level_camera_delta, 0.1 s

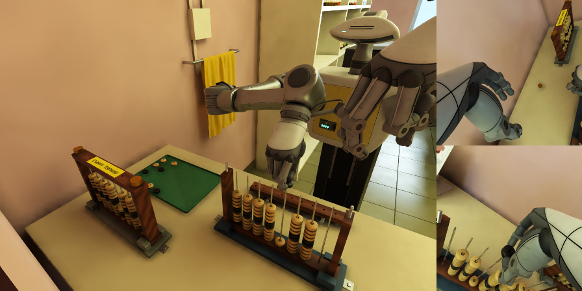R 137 342 404, -2 99 -10, -58 -9 -81, 11, tips 17 31 122, 18 69 123, 7 48 70, -11 45 62. L 194 144 248, 0 100 0, 97 0 26, 54, tips 13 -16 134, 26 -86 135, 6 -86 135, -11 -44 71. Base. Camera 577, -3 49 87, 100 6 0

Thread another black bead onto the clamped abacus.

R500506500500500500489t500503499i500495498m500500500r500500500 L501500499500500500500t500501500i500500500m500500500r500500500 B500500500
